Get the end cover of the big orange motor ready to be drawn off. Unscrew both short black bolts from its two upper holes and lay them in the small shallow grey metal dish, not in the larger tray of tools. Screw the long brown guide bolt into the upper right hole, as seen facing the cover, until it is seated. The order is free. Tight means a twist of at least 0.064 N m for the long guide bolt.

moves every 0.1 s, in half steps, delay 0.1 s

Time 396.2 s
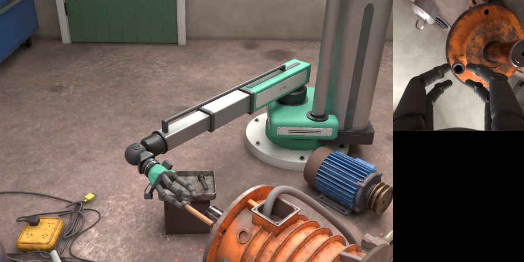C531 R487724523567518428551558563029t519478647i518522646m482521646r482479646e463713585

R505512508432478580500r500499500
R501516506433476582500
R498516504433474584500
R496516502433472584500
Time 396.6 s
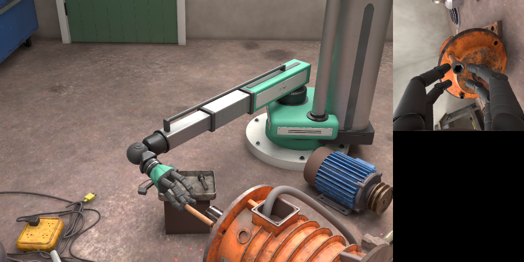C531 R488727525566523429495596527028t519478647i518522646m482522646r482478646e464713586

R494514499433470582500
R492512497432470580500
R489512495432468580500
R487510493432466580500
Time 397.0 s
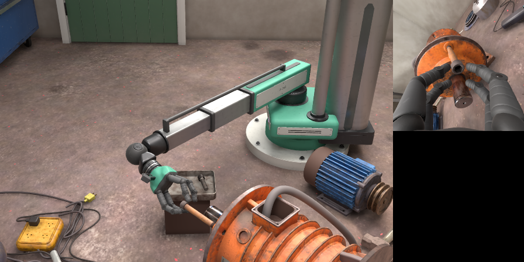C531 R486731525565529430439574473028t519478647i518522646m482522646r482478646e464713585

R485506490430466578500
R487502489428466576500
R489500487428466576500
R489498487428466574500
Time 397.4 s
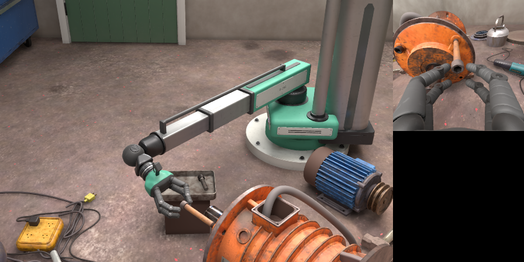C531 R483732523565531431426504433028t519478647i518522646m482522646r482478646e461713583

R490494487428466572500
R493490489426468573500
R495488489424468573500
R497486490424470573500
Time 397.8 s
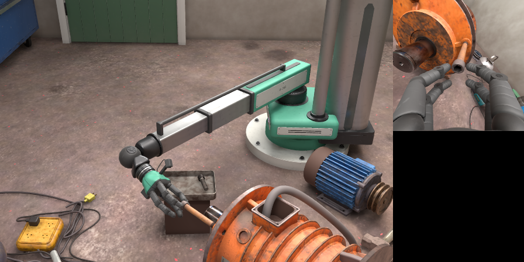C531 R481731520565529430463432437028t519478647i518522646m482522646r482478646e459713581

R499484492421470571500
R502484496421472571500
R502484500422474573500
R506484503422476573500
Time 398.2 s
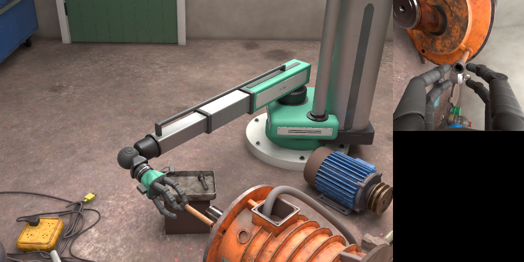C531 R481728518566524429520403486028t519478647i518522646m482522646r482478646e458713579

R508486503422476573500
R511488505422478575500
R511490509424480575500
R509492509440484557500
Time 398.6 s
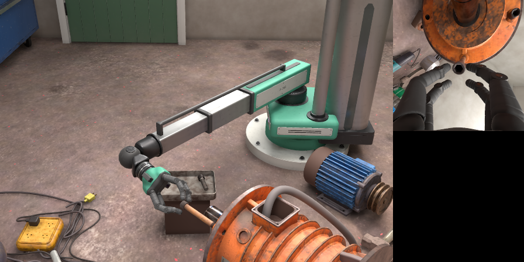C531 R482725519567519428565439544028t519478647i518522646m482522646r482478646e459713581

R502496504471492527500
hold
R500500500
hold
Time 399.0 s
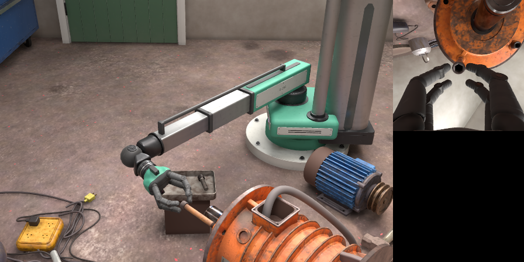C531 R484724520567517428573472562028t519478647i518522646m482522646r482478646e460713582

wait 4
Rt500506499i500495500m500496500r500504500
hold
Rt500506499m500496500r500504500
Rt500505500i500500501m500496500r500504500
Rt500499500m500496500r500504500
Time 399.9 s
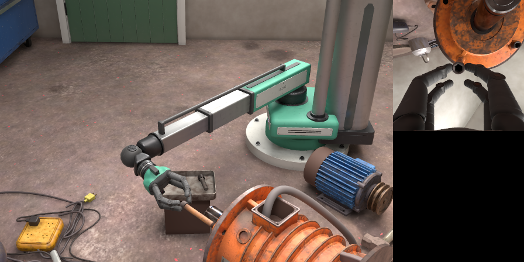C531 R484724520567517428573472562020t519483646i518519647m482518646r482482646e460713582

Rm500496500r500504500
Ri500500499m500496500r500504500
Rm500496500r500504500
Rm500496500r500504500
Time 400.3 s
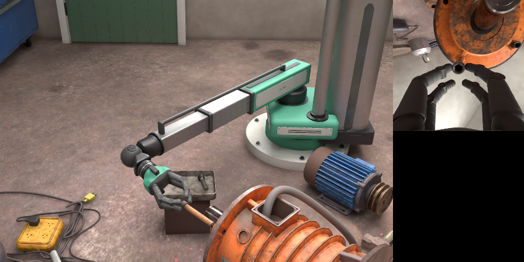C531 R484724520567517428573472562022t519482646i518520647m482514646r482486646e460713582

Rt500509497i500486495m500489495r500511495
Rt500518492i500473488m500478488r500523488
Rt500525488i500464481m500470481r500530481
R498502498518504484500i500466482m500475484r500525484
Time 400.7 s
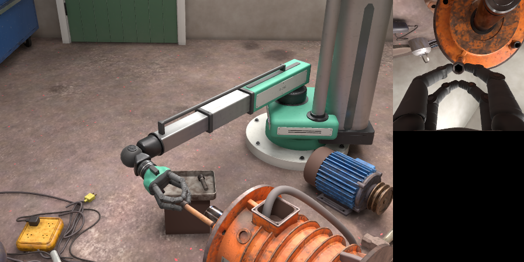C531 R484724520567517428573472562016t519484646i518517645m482506643r482495643e460713582

R491506493549512452500m500475485r500524485
R489508491571520432500i500467483
R489512491578522427500
R491514493580524427500
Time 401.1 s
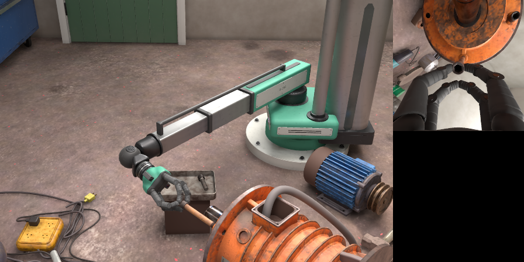C531 R482725519567519428558427535016t518484646i518516645m482505643r482495643e459713581

R493516495581526429500
R496518498581526429500
R496520502581528429500i500469485
R499520506581530431500
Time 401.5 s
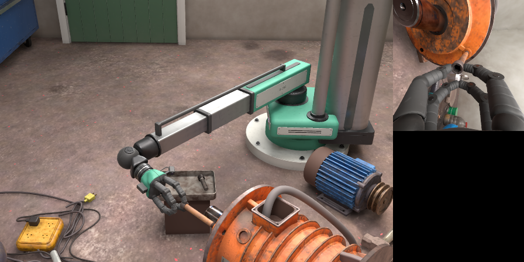C531 R481728518567524429509404475016t518483647i518515644m482505643r482495643e458713580

R503518508581530429500
R505516509579530429500
R507514511579532429500t501526486i499470486
R511510513576534427500
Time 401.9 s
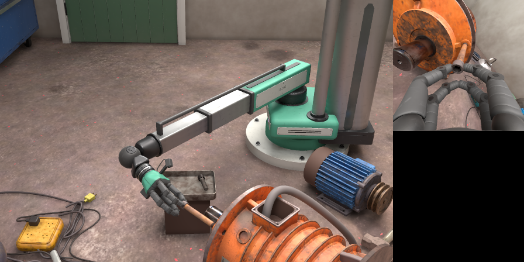C531 R481731520565529430453444432015t518483647i518515644m482505643r482495643e459713581

R513506513574534427500
R513502511574534425500i499468484
R513498509574534423500t500523488i499467483
R513496507572534422500
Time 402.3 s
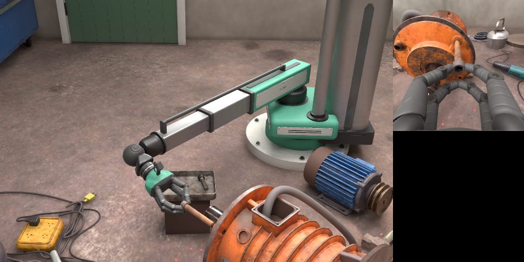C531 R484732523565531431424520438015t518486645i518517646m482505643r482495643e462713583

R511494505570534422500t500522489i499465481
R510492503570534420500
R508490501572532420500
R508490497570530420500t501521490i499464479
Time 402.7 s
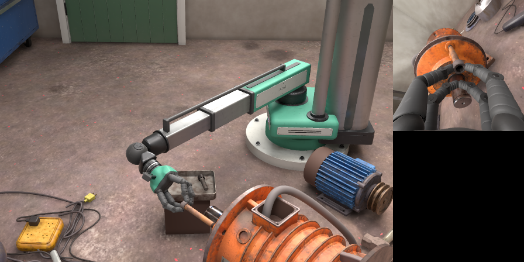C531 R487730525566527430447583482015t518487644i518518647m482505643r482495643e464713586

R506488495571530418500
R503488494571528418500
R499490492571524418500i499464479
R497490490571522418500i499464479
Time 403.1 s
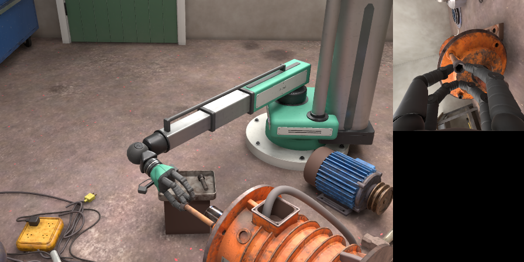C531 R488726524567521428508593535015t518486644i518518647m482505643r482495643e465713586

R495492489571522418500t501521490i499464479
R497494490557518437500t501511496i499481492m500487494r500513494
R499498494529508469500t500501500i500500501m500499500r500501500
Rt500499500i500502501m500501500r500499500
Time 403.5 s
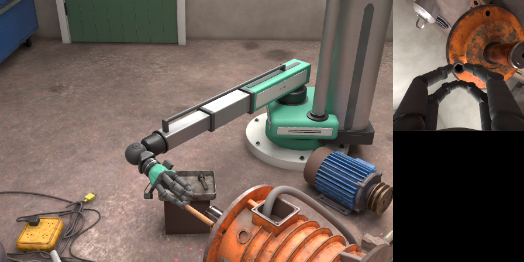C531 R487724523567519428555554564016t518485645i518517646m482505643r482495643e463713585

Rt500498499i500503500m500502499r500498499
Rt500498499i500504499m500503499r500497499
Rt500496500i500504500m500509501r500491501
Rt501494501i500503500m500511503r500489503
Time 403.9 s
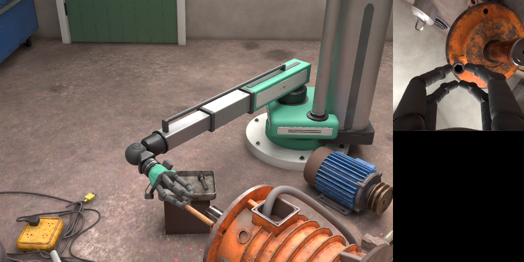C531 R487724522567519428556552565023t517482645i518520647m482508643r482492643e463713584

Rt501494501i500501500m500511503r500489503
R502504504484494518500t501498501m500508502r500492502
R505508508455486551500t500501501m500505501
R505512508436480574500
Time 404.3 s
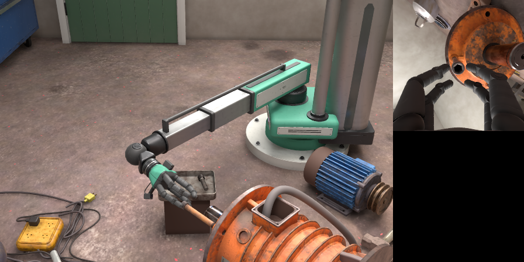C531 R487725523567520429547564561030t518476646i518522647m482520646r482480646e463713584

R505514508430478580500
R503516506431476582500
R498516504433474582500
R494514503433472582500
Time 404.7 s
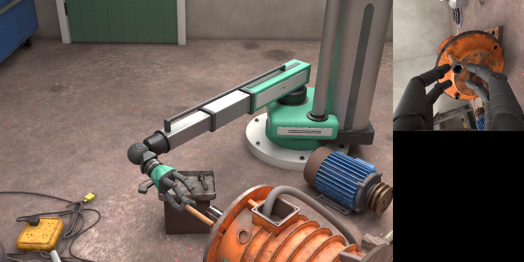C531 R488728524566524429487597520028t518478647i518522647m482521646r482479646e465713586

R492514501433470582500
R492514497433470582500
R489512493432468580500
R487508491432468578500
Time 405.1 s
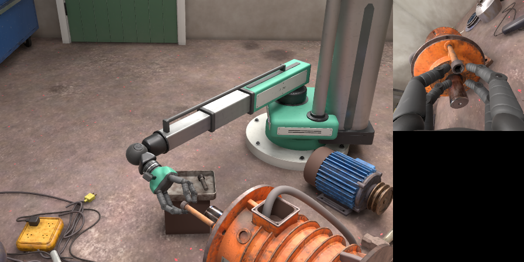C531 R486731524565529430434567466028t518478647i518522647m482522646r482479646e464713585

R487506491430466578500
R487504489430466578500
R487500487428466576500
R489496487428466574500
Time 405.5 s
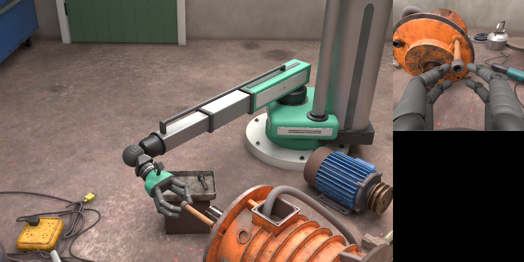C531 R483732522565531431428495431028t518478647i518522647m482522646r482479646e461713583

R491494489426466575500
R493490489426466573500
R495488489424468573500
R497486490424470573500
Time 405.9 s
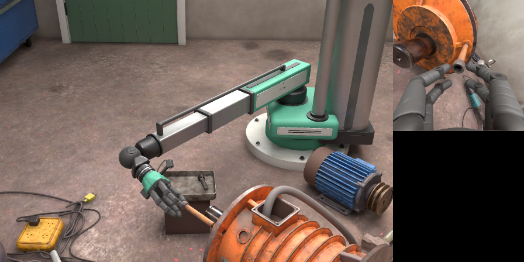C531 R481731519566529430470425441028t518478647i518522647m482522646r482479646e459713580

R499484492423472571500
R502484496421472571500
R504486500419472571500
R506486501419474571500
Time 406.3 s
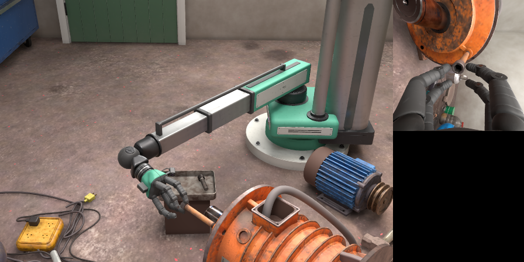C531 R481727518566524429527404494028t518478647i518522647m482522646r482479646e458713579

R506486503422478573500
R509486507422480573500
R511490509422480575500
R509494507440484559500
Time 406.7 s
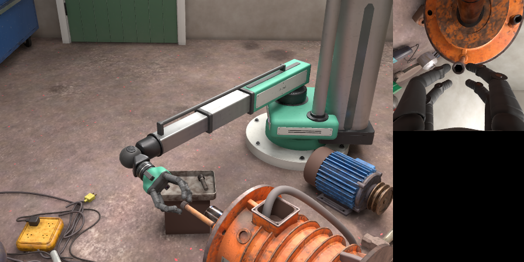C531 R483724519567518428568446550028t518478647i518522647m482522646r482479646e459713581

R504498504473492527500
R502500502493498507500
R500500500
hold
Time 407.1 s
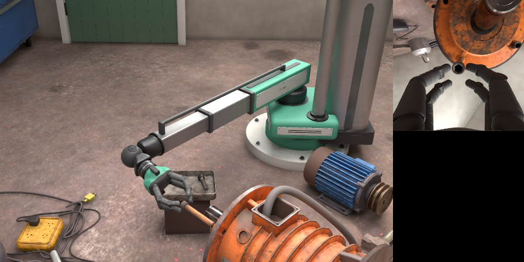C531 R484724520567517428573472562028t518478647i518522647m482522646r482479646e460713582

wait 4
Rt500505500i500495500m500496501r500504501
hold
Rt500505500i500495500m500495500r500504500
Rt500505500i500499500m500494500r500506500
Rt500503500m500494500r500506500
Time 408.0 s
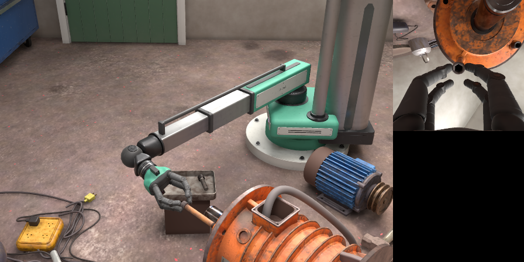C531 R484724520567517428573472562021t518483647i518519647m482518647r482482647e460713582

Rt500500499m500494500
Rm500494500r500506500
Rm500494500r500506500
Rm500494499r500506499
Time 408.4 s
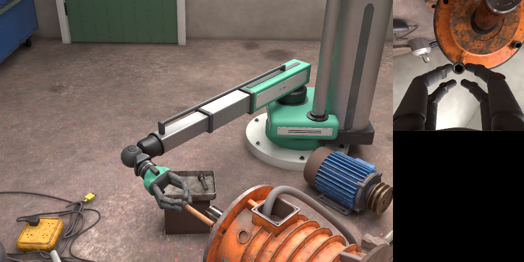C531 R484724520567517428573472562021t518483646i518520647m482511647r482489647e460713582

Rm500494499r500506499
Rt500505499i500491497m500493497r500507497
Rt500513495i500478491m500482490r500518490
Rt500514494i500477490m500481489r500519489
Ri500479491
R498502496516504484500t500514494i500479491m500481490r500519490
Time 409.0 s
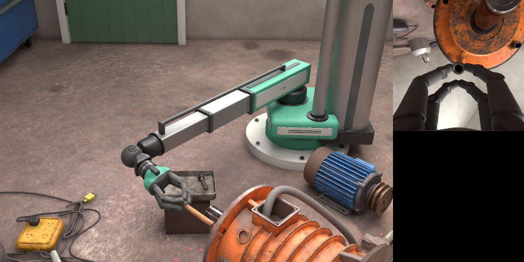C531 R484724520567517428573472562016t518484646i518517646m482505645r482495645e460713582

R493504493545512455500i500478491
R489508491567518436500t501515494m500480489r500520489
R489510491573520431500t501518493i500474489m500477487r500523487
R491512493573522431500t501520490i500471486m500474484r500526484
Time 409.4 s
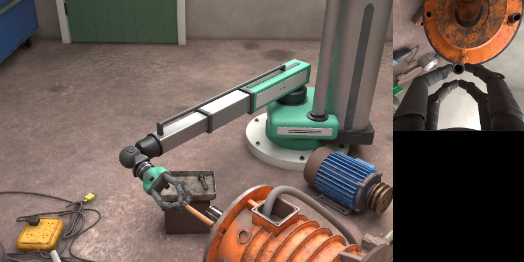C531 R482725519567519429560429537017t518484646i518517646m482505645r482495645e459713580

R493514495575524433500t501523488i500468484m500471481r500529481
R496516498575524433500t501525487i500467483m500469480r500531480
R496518500575524433500
R498518504575526433500t501525487i500469485
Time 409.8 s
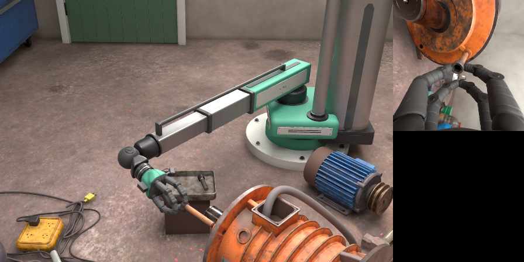C531 R481728518566524429516403481016t518484647i518516645m482505645r482495645e458713579

R501518506575528433500
R503516510573530433500
R505514511573530431500
R507512511571530432500
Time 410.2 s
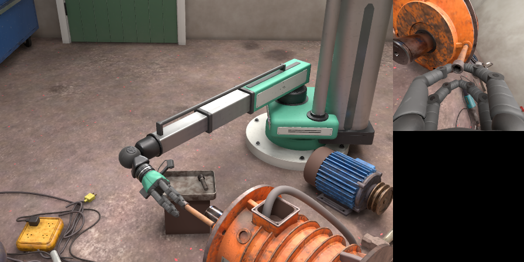C531 R481731520565529430462433436016t518484647i518515645m482505645r482495645e459713580

R509508511571532432500t500526486
R511504511571532432500
R511502511569532430500
R511498509568532428500t501524488i500467483
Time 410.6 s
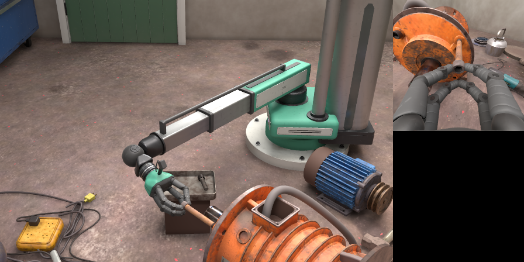C531 R484732522565532431427501432015t518485646i518517646m482505645r482495645e461713582

R511496507566532426500
R511494505566532426500t501522489i500465482
R510492503564532426500
R506494499555528437500i499464480
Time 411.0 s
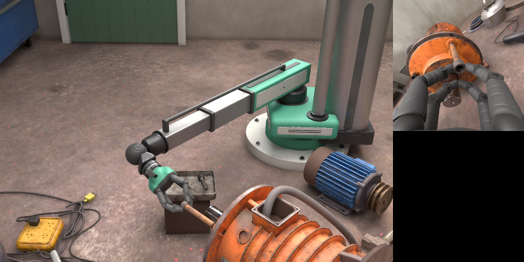C531 R487730524566529431435568466015t518487645i518518647m482505645r482495645e463713584

R504498498538518458500
R502500498523512473500
R502500498520510478500
R502502498520508478500
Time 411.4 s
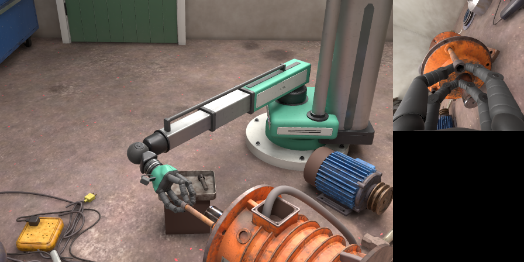C531 R488729525566526429457590493015t518487644i518518648m482505645r482495645e465713586

R502502498520508478500
R502500496520508480500
R502500496520508480500t501520491i499463479
R502500498522508479500
